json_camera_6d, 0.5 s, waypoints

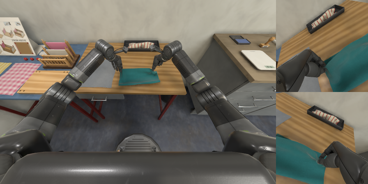R 114 -173 685, -26 65 71, 0 -74 68, 0, tips 16 40 126, 16 54 126, 6 45 65, -10 41 58, -22 41 53. L -128 -167 682, 14 67 73, 0 73 -68, 0, tips 15 -39 125, 22 -51 126, 4 -47 126, -12 -47 122, -27 -49 110. Base. Head 0 54. Camera 1359, 0 -54 -84
{"right": {"position": [0.114, -0.173, 0.685], "rotation": [-0.966, -0.177, -0.191, 0.001, -0.736, 0.677], "gripper": 0.000, "thumb": [0.016, 0.040, 0.126], "index": [0.016, 0.054, 0.126], "middle": [0.006, 0.045, 0.065], "ring": [-0.010, 0.041, 0.058], "little": [-0.022, 0.041, 0.053]}, "left": {"position": [-0.128, -0.167, 0.682], "rotation": [0.991, -0.090, -0.102, -0.003, 0.733, -0.680], "gripper": 0.000, "thumb": [0.015, -0.039, 0.125], "index": [0.022, -0.051, 0.126], "middle": [0.004, -0.047, 0.126], "ring": [-0.012, -0.047, 0.122], "little": [-0.027, -0.049, 0.110]}, "base": [0.000, 0.000, 0.000], "head": [0.000, 0.949]}

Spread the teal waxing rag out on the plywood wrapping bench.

{"right": {"position": [0.110, -0.176, 0.736], "rotation": [-0.965, -0.190, -0.180, 0.002, -0.691, 0.723], "gripper": 0.000, "thumb": [0.016, 0.052, 0.123], "index": [0.018, 0.041, 0.122], "middle": [0.006, 0.044, 0.064], "ring": [-0.010, 0.041, 0.058], "little": [-0.021, 0.040, 0.053]}, "left": {"position": [-0.132, -0.167, 0.729], "rotation": [0.991, -0.095, -0.098, -0.005, 0.695, -0.719], "gripper": 0.000, "thumb": [0.017, -0.057, 0.119], "index": [0.020, -0.040, 0.122], "middle": [0.005, -0.042, 0.123], "ring": [-0.012, -0.047, 0.122], "little": [-0.027, -0.049, 0.110]}, "base": [0.000, 0.000, 0.000], "head": [0.001, 0.949]}
